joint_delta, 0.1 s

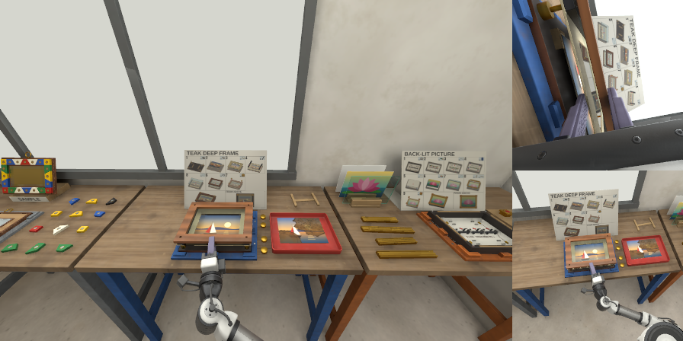R joints 77 37 -129 132 -52 -56 -17, 693 167 57, 98 18 2, -2 1 100, 29. Torso joints 675. Base. Camera 261 1 628, 86 1 -51, 1 -100 0

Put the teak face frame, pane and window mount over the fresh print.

R505502488490472507523488 B500500500
